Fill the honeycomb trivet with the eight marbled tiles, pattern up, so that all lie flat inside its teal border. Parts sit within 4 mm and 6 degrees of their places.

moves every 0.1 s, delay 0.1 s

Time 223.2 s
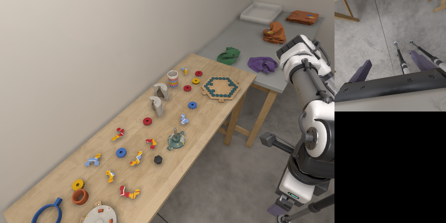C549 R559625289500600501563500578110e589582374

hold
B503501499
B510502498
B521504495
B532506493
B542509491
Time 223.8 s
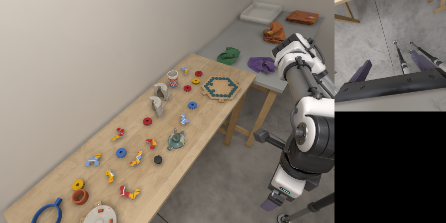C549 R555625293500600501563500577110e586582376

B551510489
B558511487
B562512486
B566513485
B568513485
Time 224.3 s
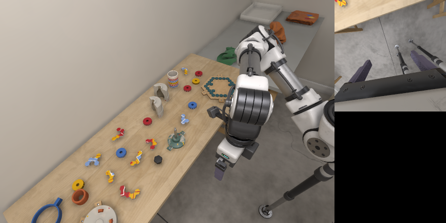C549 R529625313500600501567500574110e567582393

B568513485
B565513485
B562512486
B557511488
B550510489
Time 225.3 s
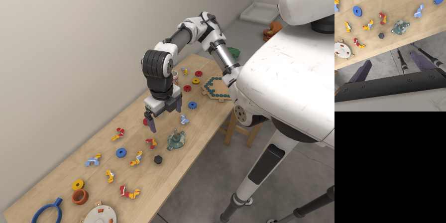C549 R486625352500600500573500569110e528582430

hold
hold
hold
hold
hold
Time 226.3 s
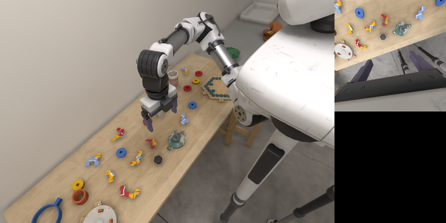C549 R482626351500600501573499569095e526582430

R446515500500508500500e465519489
R441521500500511500500e461524487
R439527499500513500500e465518484
R440529499500514501500
R441531499500515501500
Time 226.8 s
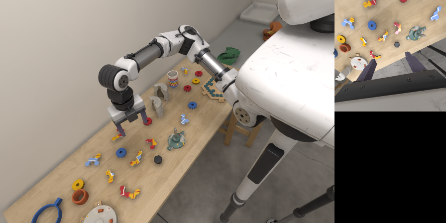C549 R453636351501600501584499555081e510589423

R442534500500515501500
R443536500499515501500
R444537500499515501500e472520476
R445539499500516501500e472520472
R447541499500516501500e471524469
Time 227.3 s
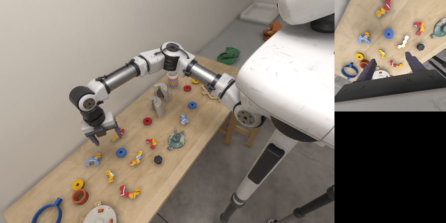C549 R426652351501600500594499533081e494599411

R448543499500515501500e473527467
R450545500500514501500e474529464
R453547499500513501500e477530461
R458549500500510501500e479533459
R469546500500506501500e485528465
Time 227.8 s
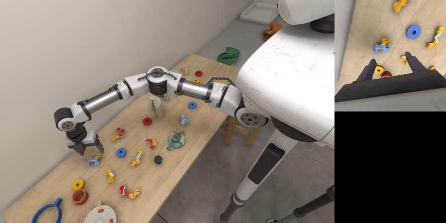C549 R398677350501600500600499506081e480613392

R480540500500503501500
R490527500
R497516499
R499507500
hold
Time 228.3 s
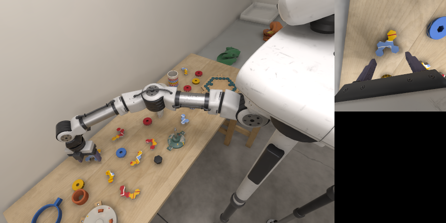C549 R391692350500600500600500502081e476624380

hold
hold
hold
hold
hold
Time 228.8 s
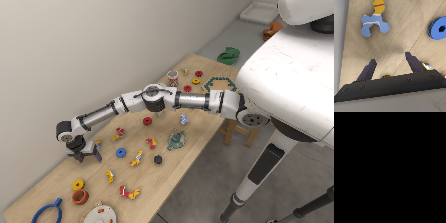C549 R390692350500600500600500502081e476624380

R501495500500500500460
R501489503500500500460
R503485514500501500460
R505487525500501500460
R505498527499501500472
R505509522499501499500
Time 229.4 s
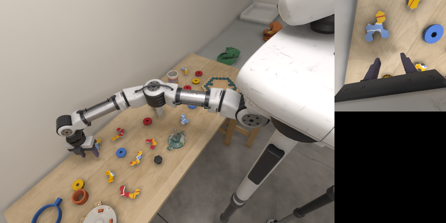C549 R392687356499600501600501501048e477622386

R503513512500501499500
R501510504
hold
R500502500
hold
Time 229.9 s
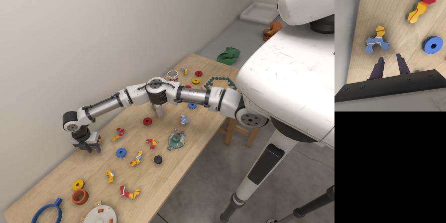C549 R393692362500600500600500500035e479624390

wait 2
R500496501
R500492502e500492502
R498487509
R496488515
R495500516
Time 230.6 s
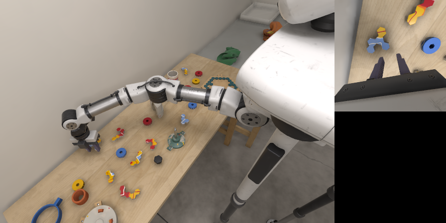C549 R393690362500600500600500500035e479622390

R496512512
R498514506
R499509502
R500504500
hold
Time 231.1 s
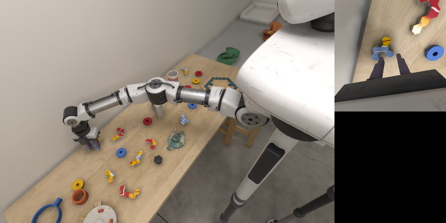C549 R391692368500600500600500500035e479624389

hold
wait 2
R500503500500501500500
R500507500
R501511500
R500511500
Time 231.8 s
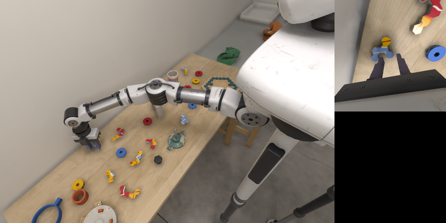C549 R391693368500600500600500499035e479625389

R500509500
R500505500
R500502500
hold
hold
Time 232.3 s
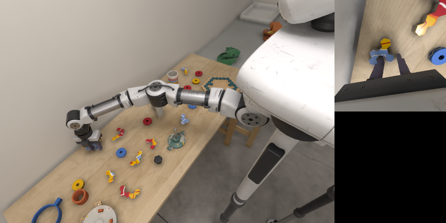C549 R391697368500600500600500499035e479627389

R500500500500500500477
hold
hold
hold
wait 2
R500496499
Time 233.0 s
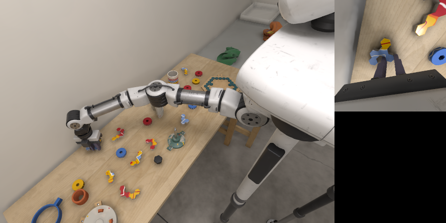C549 R391697368500600500600500499021e479627389

R501490500
R508480501e507485516
R522472503500499501500
R538469506500497500500
R552472509500494500500e534475555
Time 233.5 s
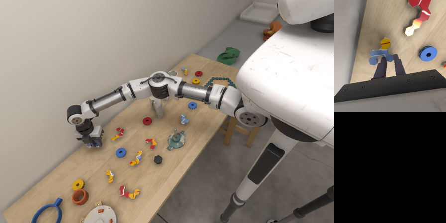C549 R397688369499600500600501500021e481622396

R560477511500491500500e541477555
R564482514500488499500e544480550
R564486516500485499500e545485544
R563489518500483499500e547488540
R563490519500481499500e551489537
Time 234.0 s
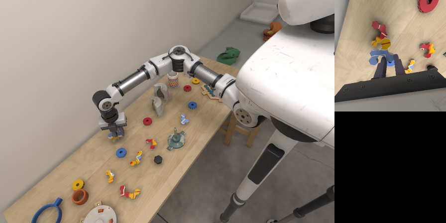C549 R429679376499600500598501520021e502611424

R563492521500480500500e553491533
R563494522500479500500e557494530
R562495524500479499500e559496526
R562495526500479499500e563497522
R561496527500479500500e566497517
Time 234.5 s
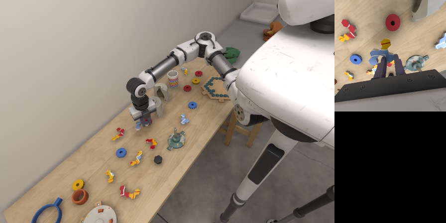C549 R461675388500600500584500554021e531606441

R561497528500479500500
R560498529501479499500
R559499531501479499500e574503501
R558500533500480500500e580505494
R558500534500480500500e580505486
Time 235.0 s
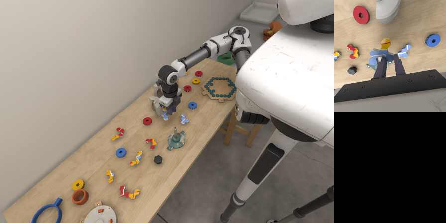C549 R493674403500600500559500581021e568607447

R558500535500479500500e579507478
R557501535501479500500e575509471
R555502537501480500500e569511466
R555502538501480499500e563511462
R554503539500480499500e557509459
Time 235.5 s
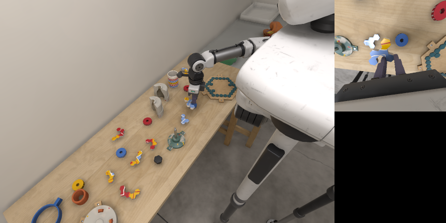C549 R522674422499600500525500597021e610611435

R553504541500479500500e548508458
R552504542501479500500e540509460
R551505543501480500500e531510465
R550506543501481500500e523507470
R548508545501482500500e516505477
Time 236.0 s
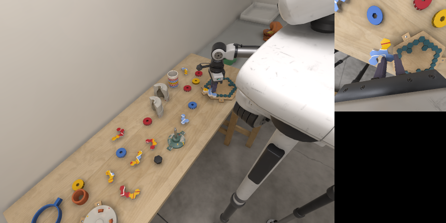C549 R550677444499600500489500599021e634617414

R547509546501485500500
R545510547500488499500
R543513547500491499500e502507498
R537516543501494500500e500508501
R528520535501497500500e498508504
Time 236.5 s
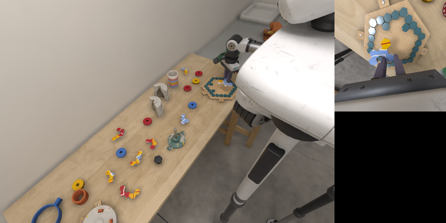C549 R574682468500600499467501594021e640621406

R516520523
R506514511
R500508503
R499504500
hold
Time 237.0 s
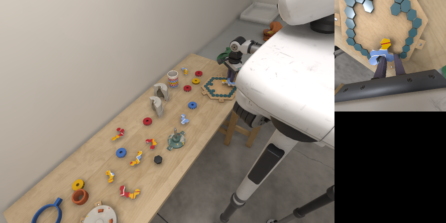C549 R580690476500600500465500594021e639625407

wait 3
R499500501
R499503502501499499500
R498505502
R498505501
R499505501
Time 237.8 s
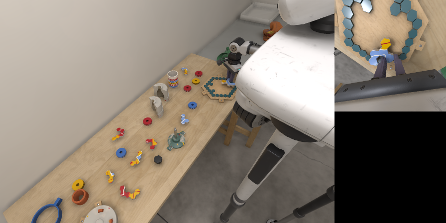C549 R579691477501600501464500593021e639625408

R500506501501500499500
R500505501
R499504500
R500504500
R500504500
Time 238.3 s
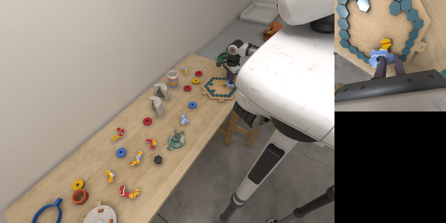C549 R579694477502600502464499593021e638627408

R500503500
hold
hold
R500501500500500500514
hold
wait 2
